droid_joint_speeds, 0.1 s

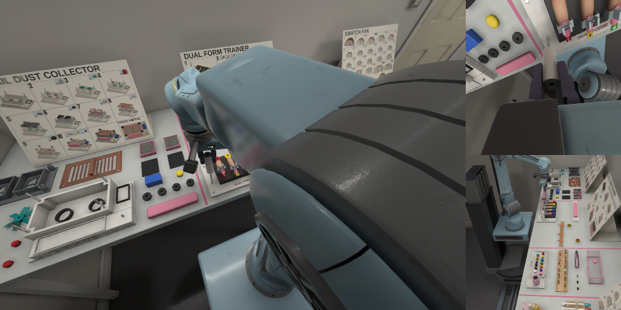R joints 42 -15 53 124 -9 78 -3, 329 109 135, 0 0 -100, -26 -97 0, 20. Torso joints 296. Base. Camera 12 155 502, 61 -26 -75, -38 -92 0

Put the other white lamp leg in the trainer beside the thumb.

[0.11, 0.24, 0.31, 0.30, 0.10, -0.63, 0.40, 0.85, 0.000, 0.000, 0.000, 0.00]
